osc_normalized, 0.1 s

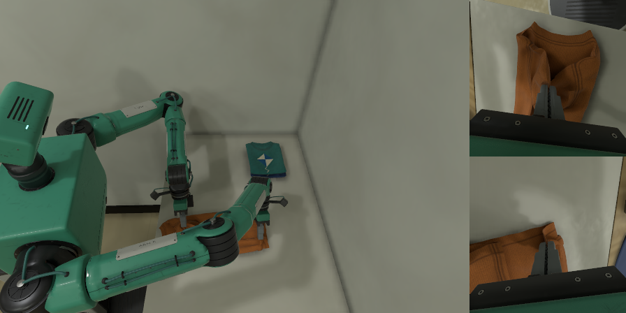R 669 -66 35, -6 -52 -85, -7 -85 52, 2. L 383 29 72, -3 -42 -91, 8 90 -42, 2. Base. Camera 428 -515 1018, 18 66 -73, 97 -22 4

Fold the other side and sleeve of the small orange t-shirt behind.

[0.000, 0.023, -0.008, -0.013, 0.001, 0.007, 1.00, 0.001, 0.028, -0.031, 0.000, 0.000, 0.000, 1.00, 0.000, 0.000, 0.000]
